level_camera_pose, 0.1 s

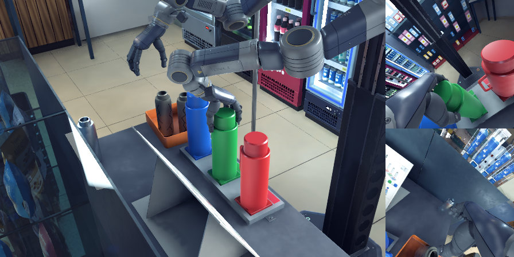R -167 541 1179, 0 100 0, -88 0 -48, 79, tips 15 0 124, 21 94 125, 4 93 125, -12 94 122, -28 94 107. L 53 638 973, 0 100 0, -89 0 -46, 67, tips 14 -9 125, 21 -92 125, 4 -91 125, -12 -83 122, -28 -85 109. Base. Camera 844, -3 55 83, 100 6 0
R458635545500600500412500452079t500500500i500500500m500500500r500500500l500500500 L513660493500600500411500454067t500500500i500500500m500500500r500500500l500500500 B500500500

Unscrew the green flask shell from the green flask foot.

Rl500501500 L513660493500600500411500454053t505448483i499534496m500520497
